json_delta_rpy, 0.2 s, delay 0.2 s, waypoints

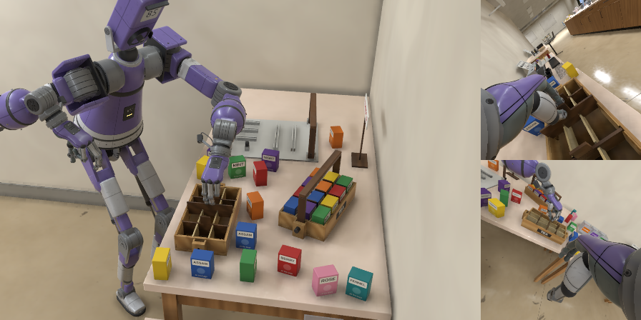R 340 -362 222, 0 0 -100, 92 39 0, 74, tips 15 2 124, 24 91 125, 6 91 125, -10 40 66. L 626 -116 99, 8 -14 -99, -51 85 -16, 0, tips 16 -42 123, 21 -56 126, 2 -55 126, -10 -40 63. Base. Camera 1619 -986 1064, -60 60 -53, 71 70 0

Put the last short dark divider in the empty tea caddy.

{"right": {"position": {"x": 0.8, "y": 0.5, "z": 0.6}, "rotation": {"roll": 0.4, "pitch": 0.0, "yaw": -0.1}, "grip": 0.76, "thumb": {"thumb_x": -0.3, "thumb_y": 0.1, "thumb_z": -0.3}, "index": {"index_x": 0.0, "index_y": 0.1, "index_z": 0.0}, "middle": {"middle_x": 0.0, "middle_y": 0.1, "middle_z": 0.0}, "ring": {"ring_x": 0.0, "ring_y": 0.0, "ring_z": 0.1}}, "left": {"position": {"x": -0.2, "y": -0.6, "z": -13.9}, "rotation": {"roll": 0.0, "pitch": -0.1, "yaw": 0.0}, "thumb": {"thumb_x": 2.0, "thumb_y": -15.8, "thumb_z": -6.8}, "index": {"index_x": -0.9, "index_y": 11.3, "index_z": -4.4}, "middle": {"middle_x": 0.9, "middle_y": 5.9, "middle_z": -2.6}, "ring": {"ring_x": 0.0, "ring_y": 0.0, "ring_z": 0.3}}}
